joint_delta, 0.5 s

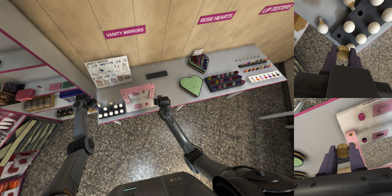R joints -1 1 -19 96 22 -72 3, 489 -154 231, 39 0 -92, 8 100 4, 28. L joints 29 11 13 46 -14 -76 -57, 556 401 160, 0 0 -100, -81 -59 0, 28. Torso joints 780. Base. Head -10 68. Camera 216 -10 1028, 37 -7 -93, -17 -98 0

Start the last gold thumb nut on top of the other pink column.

R499500500501500500500472 L500500499500500499500472 B503462534 E501500
